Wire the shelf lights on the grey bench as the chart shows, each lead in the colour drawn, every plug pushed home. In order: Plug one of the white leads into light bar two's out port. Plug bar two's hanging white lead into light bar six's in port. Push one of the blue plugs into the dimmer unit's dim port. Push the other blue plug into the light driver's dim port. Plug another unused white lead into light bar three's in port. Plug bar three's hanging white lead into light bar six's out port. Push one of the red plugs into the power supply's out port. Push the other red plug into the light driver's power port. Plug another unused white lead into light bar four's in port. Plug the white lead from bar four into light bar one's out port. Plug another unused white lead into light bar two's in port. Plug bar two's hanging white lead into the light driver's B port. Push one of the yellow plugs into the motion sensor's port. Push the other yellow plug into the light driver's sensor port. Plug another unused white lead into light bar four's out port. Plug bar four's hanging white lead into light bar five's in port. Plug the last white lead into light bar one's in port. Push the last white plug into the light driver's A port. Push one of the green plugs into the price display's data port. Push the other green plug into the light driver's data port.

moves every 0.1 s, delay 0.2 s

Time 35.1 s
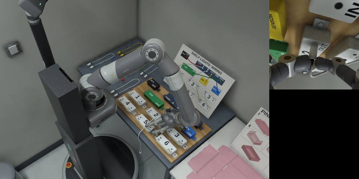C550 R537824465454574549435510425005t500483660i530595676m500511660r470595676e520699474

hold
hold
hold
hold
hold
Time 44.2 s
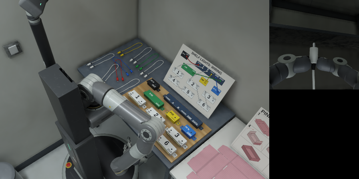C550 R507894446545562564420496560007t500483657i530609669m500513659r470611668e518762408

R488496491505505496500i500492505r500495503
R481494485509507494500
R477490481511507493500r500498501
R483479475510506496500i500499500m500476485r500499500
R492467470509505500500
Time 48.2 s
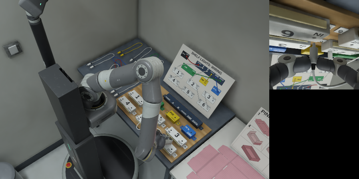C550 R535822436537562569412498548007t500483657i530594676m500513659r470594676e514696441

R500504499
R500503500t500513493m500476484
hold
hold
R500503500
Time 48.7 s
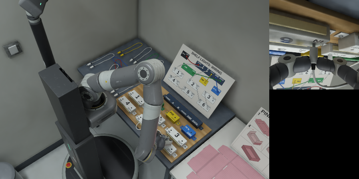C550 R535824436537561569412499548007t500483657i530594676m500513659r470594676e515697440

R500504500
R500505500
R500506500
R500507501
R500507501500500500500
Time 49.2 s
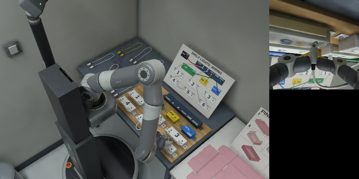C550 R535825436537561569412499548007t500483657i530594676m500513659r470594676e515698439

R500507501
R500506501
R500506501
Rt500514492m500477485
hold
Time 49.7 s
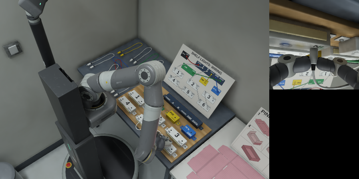C550 R535826436538561569413499549007t500483657i530594676m500513659r470594676e516699439

hold
R500504500
R499502499t500511495m500482490
Rt500504498m500493497
Rt500499500m500501500
R499502500t500498500m500502500
Rt500497500m500502500
Rt500497500m500502500
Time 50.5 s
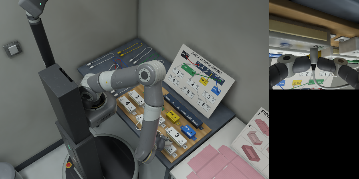C550 R535826436538562569413499548010t500482657i530594676m500515660r470594676e516699439

Rt500497500i500502499m500503500r500502499
hold
Rt500499500i500511494r500511495
Ri500519489m500501500r500516492
Ri500520488r500520488
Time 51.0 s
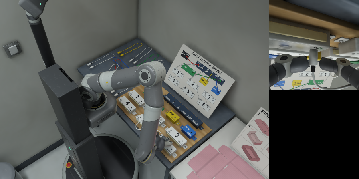C550 R535826436537561569413499548017t500479657i530598675m500518660r470598674e516699439

Rt500500501i500517488r500517488
Ri500511492m500501500r500513490
Ri500507494r500508493
Ri500504497r500505496
R500499500t500498500i500502498m500502500
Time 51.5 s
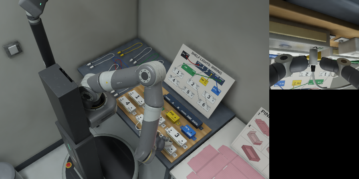C550 R535826436537561569413499548018t500478658i530622659m500519660r470622659e516699439

R499492497
R497482494
R494474489i500504497
R492469485
R491468483i500504497
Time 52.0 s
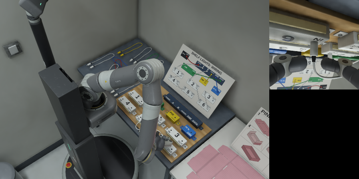C550 R534819433538562569413499549021t500477658i530621660m500521660r470625657e512694440

R491469483i500501499
R493475487
R495482491
R498492495i500502498
R500498498
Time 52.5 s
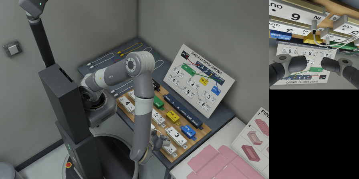C550 R529804425538562569413499549022t500476658i530623659m500521660r470625657e502684440

hold
hold
R500498500
R500493500e499493498
R500487500e499486498
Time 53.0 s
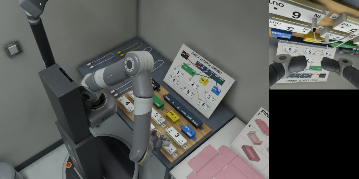C550 R529803425537561569413499548022t500476658i530623659m500521660r470625657e502684439

R500481500e499481499
R500476501e498478501
R500474501e498477502
R500477500e499479500
R500479500e500480499
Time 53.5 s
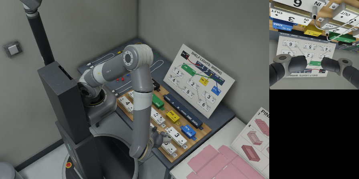C550 R529792425537561569413499548022t500476658i530623659m500521660r470625657e501673440

R500480500e501480499
R500479500e501480499
R500478500e500479499
R500478500e500479499
R500478500e500479499
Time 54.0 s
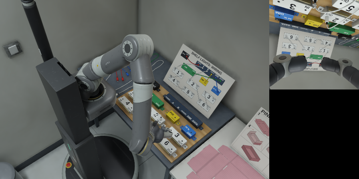C550 R529780425537561569413499548022t500476658i530623659m500521660r470625657e501661440

R500481500e502481498
R500487500e504486497
R500494500e503493497
Re501499499
hold
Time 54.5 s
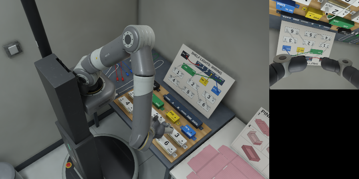C550 R530772425537561569413499548022t500476658i530623659m500521660r470625657e502652439

hold
hold
R499502506498497499500
R499504512495494498500
R499507518492491496500
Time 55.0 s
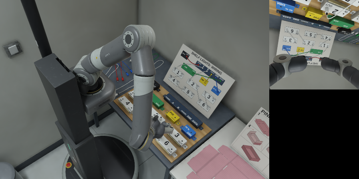C550 R529772426537562569412500547022t500476658i530623659m500521660r470625657e502652440

R498508523490488496500
R498509525490486496500
R498509527490485496500
R499509527490485496500
R498510527490485496500
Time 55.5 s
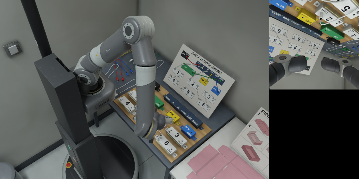C550 R528777438526571565404514524022t500476658i530623659m500521660r470625657e501648451

R498510527491484496500
R499510527491484497500
R499510527492484497500
R498510527493483497500
R498510527493483498500
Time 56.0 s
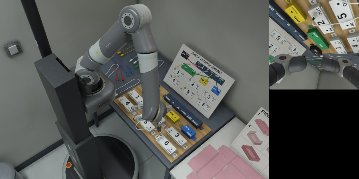C550 R527783453512580558403522490022t500476658i530623659m500521660r470625657e499644463

R499510527493483498500
R499510528494482498500
R498510527495482498500
R498510527496482499500
R498510527496482499500
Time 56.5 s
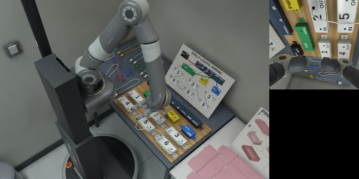C550 R526789468497587550414523455022t500476658i530623659m500521660r470625657e498644474

R499511527497482499500
R498511527497482500500
R498510527498482500500
R499510528499482500500
R498511528499481501500
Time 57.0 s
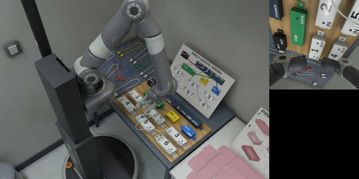C550 R525795483482589541435520427022t500476658i530623659m500521660r470625657e500647485

R499511527500481501500
R497510527500482500500
R496509527500482499500
R495508526501482497500
R494508525501482496500
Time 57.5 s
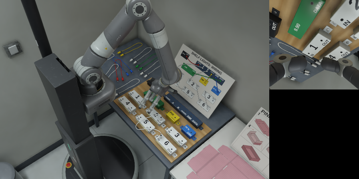C550 R524801498468590530466519408022t500476658i530623659m500521660r470625657e502652495

R492506523500483494500
R491504521499484492500
R489503520499484491500
R489502520498484491500
R489502519498484490500
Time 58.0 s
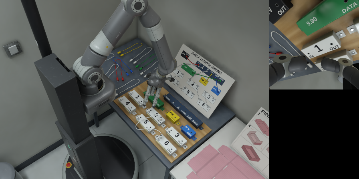C550 R519804511471594519501521402022t500476658i530623659m500521660r470625657e496651503

R489502519498484490500
R489502519497484491500
R488502519496484492500
R489502519496484492500
R489503519496484493500
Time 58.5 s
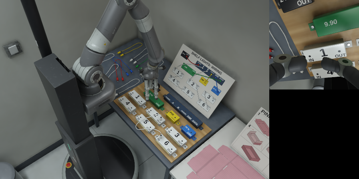C550 R514806521483598507535512407022t500476658i530623659m500521660r470625657e485648511

R488503519495483493500
R488503519495483493500
R488502519495484494500
R489502519494484494500
R489503519493483494500
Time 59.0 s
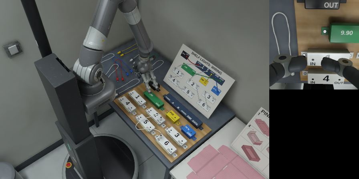C550 R507807532496600494563498423022t500476658i530623659m500521660r470625657e471649523

R489504519493483495500
R489503519493483496500
R489503518492483496500
R489503519492484496500
R488503519492484496500
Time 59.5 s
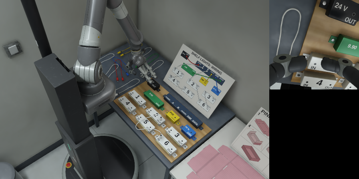C550 R502809542509598481584483449022t500476658i530623659m500521660r470625657e453654535

R489503519491484497500
R489503519490484498500
R489504519490484498500
R489504519490484498500
R489503518490485498500
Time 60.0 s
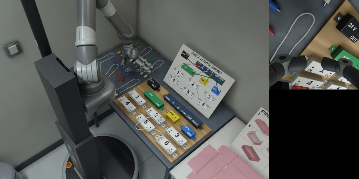C550 R496811553521593469594472481022t500476658i530623659m500521660r470625657e437663544

R489503518489485499500
R489504519489485500500
R489504519488485500500
R489504519488486500500
R489504519488486500500
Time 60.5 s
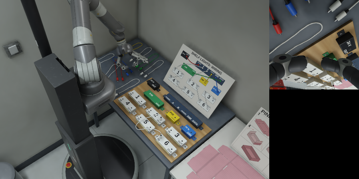C550 R490812563533585458594471516022t500476658i530623659m500521660r470625657e426674550

R489504518487487501500
R489506517487488502500
R493519513490490503500
R497532507494494504500
R501532502497498504500
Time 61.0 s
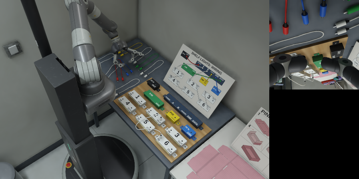C550 R485817572542575449588480544022t500476658i530623659m500521660r470625657e422688556

R503524500500500503500
R501513499
hold
hold
hold
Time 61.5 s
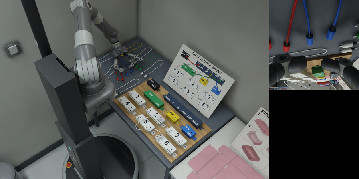C550 R485828573540575448588485546022t500476658i530623659m500521660r470625657e426696560

R500506500500499500500
R499513500500497500500
R499519500
R499521500501499500500
R500518500
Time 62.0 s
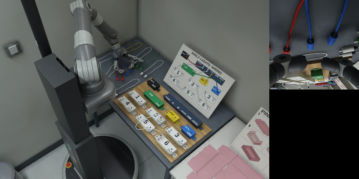C550 R485833573541575449587485548022t500476658i530623659m500521660r470625657e425700561

R500513499
R500507500
Ri500502498
R500501500
Ri500502498
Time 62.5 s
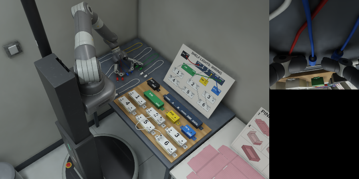C550 R485839573541576449586485548022t500477658i530624658m500521660r470625657e425705562

hold
Rt500504500m500496500
Rt500505500i500501499m500495500
hold
Rt500504500m500495500
Rm500495500
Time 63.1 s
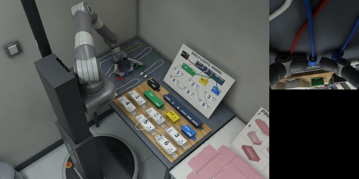C550 R485839573541576450586485548014t500480657i530624658m500517660r470625657e425704562

Rt500503500m500495500
Rt500504500m500495500
Rm500495500
Rt500502498m500495497r500499501
Rt500504498i500498502m500493496r500495504
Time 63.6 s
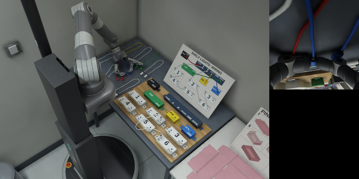C550 R485839573541576450586485548006t500483658i530624658m500513661r470625657e425704562

Rt500505497i500497503m500492495r500494505
Ri500496503m500491495r500493505
Rt500506497i500496504m500490495r500493505
hold
Rt500507497i500493505m500489494r500496503
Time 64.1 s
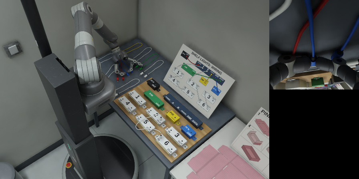C550 R485839573541576450586485548006t500483658i530622660m500512661r470616663e425704562

Rt500507496m500488493r500496503
Rt500508496i500493506m500487493
Ri500492506r500497502
Rt500509495m500486492r500497502
Ri500495504m500485491r500497502
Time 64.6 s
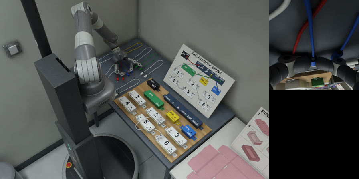C550 R485839573542576450586484548006t500483658i530619662m500512661r470611667e425704562

R499500499t500510495i500493505m500484491r500497502
R499496499
R500489499t500511494i500493505m500483490r500497502
R500482499i500493504m500482489r500497502
R500479500t500512493i500494504m500481488r500495503
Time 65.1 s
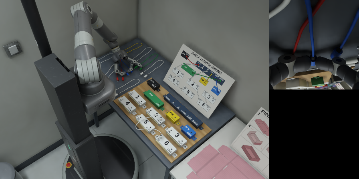C550 R485836573541576450586484548006t500483659i530612667m500512661r470607670e425702561

R500480500t500509495i500492505m500485491r500493504
R501485499i500492505m500486492r500493504
R501493500i500493504r500494503
Ri500495503r500495502
R500500500
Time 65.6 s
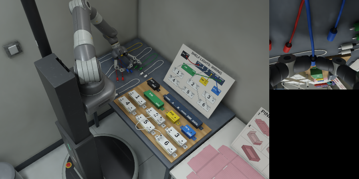C550 R485828573541576450586485548006t500483659i530601673m500512661r470599675e425695559

hold
R500498500500500501500
R501494500502500502500
R502488500504500502500
R501483500506500503500
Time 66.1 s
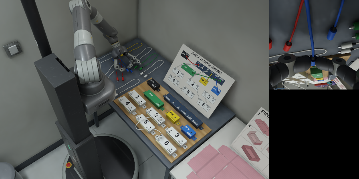C550 R485827573540577451587486548006t500483659i530599675m500512661r470595676e425693559

R501480500508500504500r500499501
R502478500508500504500
R503475500508500505500m500485491
R503471501510500506500
R503466501512500507500t500510494m500484490
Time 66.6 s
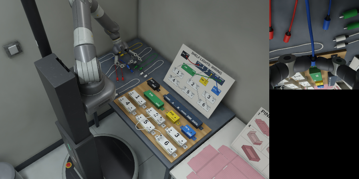C550 R486815574534586462587485546006t500483659i530599675m500512661r470595677e429676552

R503460500514500508500t500512493m500482488
R504457500515500509500t500513492m500479487
R504456500515500509500t500515491m500477485
R505456500515500509500t500516490m500475483
R505456501516500510500t500517490m500474482
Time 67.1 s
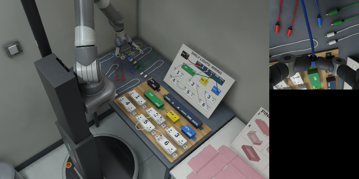C550 R487794575521597488589486543006t500483659i530599675m500512661r470595677e441649531

R505456501516500510500t500517489
R505456500516500510500
R505456500516500510500
R505456501516500510500
R504457501516499510500
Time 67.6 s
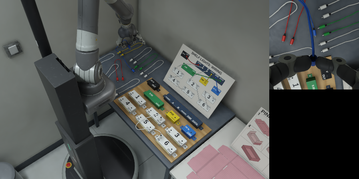C550 R489769576503598519591489539006t500483659i530599675m500512661r470595677e452632501

R504457502516499510500
R504457501515500511500
R505456499516500511500
R506458495516499510500
R508461487514499509500
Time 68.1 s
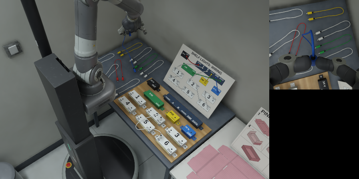C550 R491744576487587548593494537006t500483659i530599675m500512661r470595677e450627480

R509466481511499508500
R509472477509499507500
R509476475507499506500
R509477473507499506500
R510479468506499505500
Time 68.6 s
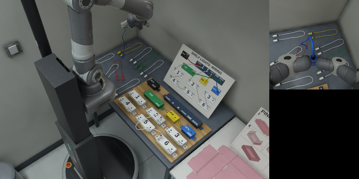C550 R496726566476573564593497538006t500483659i530599675m500512661r470595677e445626468

R513483460503499504500
R514487453501499503500
R514492450499498501500
R513496449497498500500
R512498448496499500500
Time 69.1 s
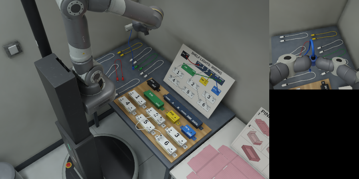C550 R502717543473568568592498539006t500483659i530599675m500512661r470595677e440626461

R511499447496499500500
R510499447495498500500
R509498448495498499500
R508498448495499499500
R506499446494499499500e499501494
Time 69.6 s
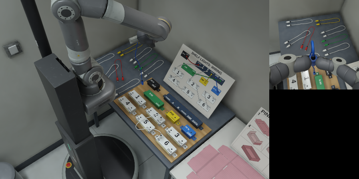C550 R507716514473572564592498540006t500483659i530599675m500512661r470595677e436627456

R505499446494499499500
R503499447494499499500
R502498446493499499500
R501498446493498499500
R500499446493498498500
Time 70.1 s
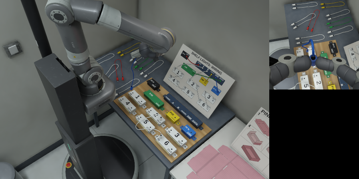C550 R509715484476578557591499541006t500483659i530599675m500512661r470595677e433627453

R499499446493499498500
R498498446493499498500
R497500446493499499500
R497502447493499499500
R497506448493499499500
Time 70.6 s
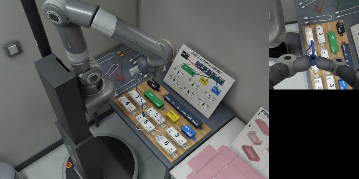C550 R507714454479585548591498542006t500483659i530599675m500512661r470595677e433627453

R497511450493499499500
R498517453494498499500
R499522458495498499500
R499525464496498500500
R499529469496498500500
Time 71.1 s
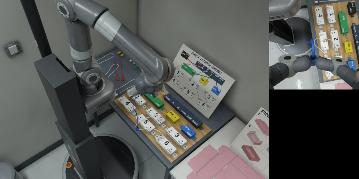C550 R506722428481590540589499545006t500483659i530599675m500512661r470595677e449626461

R499534472497498500500
R499539475498498501500
R501544480498498501500
R503549486499497501500
R505550493501497501500e549526493
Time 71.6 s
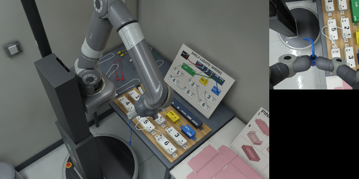C550 R505742414479590538588500548006t500483659i530599675m500512661r470595677e480634466

R510550499502498501500e547529493
R516548504502499502500
R520544507503499502500
R522540509504499502500
R526536511504500502500
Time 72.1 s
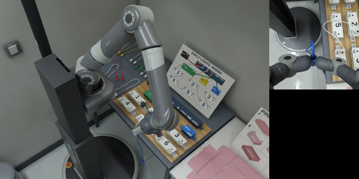C550 R512768414474587542586500552006t500483659i530599675m500512661r470595677e505650460

R530533513504501502500e529532496
R534531515505501502500e528534497
R539528517505501503500
R543523518506502503500
R546519520506502503500
